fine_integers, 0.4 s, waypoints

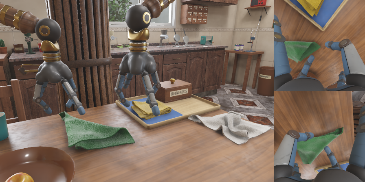R 420 -237 107, 0 0 -100, -40 92 0, 61, tips 0 -41 179, 145 0 158, 0 40 179, -146 0 158. L 604 14 144, 0 0 -100, 13 99 0, 62, tips 0 41 179, 146 0 158, 0 -41 179, -143 0 160. Base. Camera 1167 -307 389, -83 47 -30, 49 87 0
41987,-23722,10710,6389,-30736,-63,6126,0,-4060,17873,14548,7,15773,10,4026,17914,-14566,-11,15790,60352,1442,14444,-2083,-31332,-30,6150,0,4056,17925,14598,-28,15764,1,-4054,17903,-14330,-7,16000,0,0,0

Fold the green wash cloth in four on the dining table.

51608,-26340,12265,9259,-30047,-143,6144,0,-3983,17871,14579,8,15745,-4,3958,17905,-14542,-13,15749,62198,-4306,11784,-6712,-30686,-129,6145,0,4053,17930,14598,-31,15781,1,-4041,17908,-14707,-8,15676,4,-4,1
